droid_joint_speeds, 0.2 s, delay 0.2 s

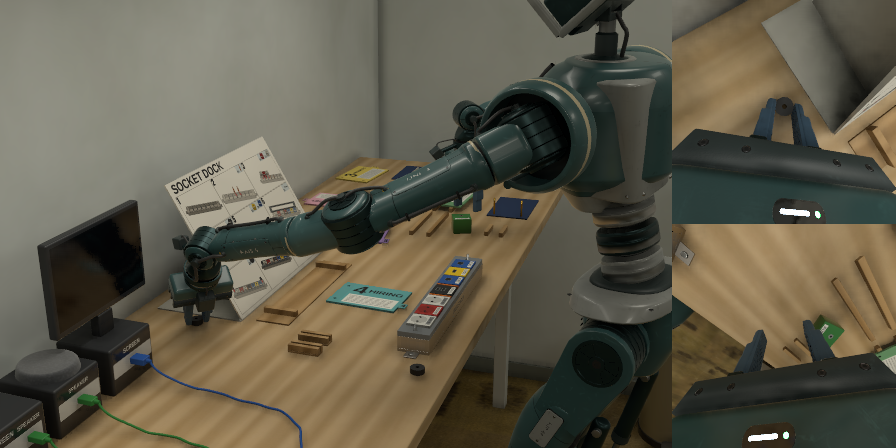R joints 66 55 -77 103 -104 87 -29, 445 -270 101, -1 -1 -100, 97 -25 -1, 52. L joints 57 41 -59 36 94 -52 131, 640 422 22, 46 -26 -85, -50 -87 0, 24. Torso joints 434. Base. Camera -583 1541 757, 58 -75 -32, -79 -61 -2

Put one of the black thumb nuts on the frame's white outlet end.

[-0.01, -0.04, 0.00, 0.07, -0.02, 0.02, 0.10, 0.44, 0.01, 0.07, -0.01, 0.13, -0.03, -0.03, 0.10, 1.00, 0.000, 0.000, 0.000, 0.00]
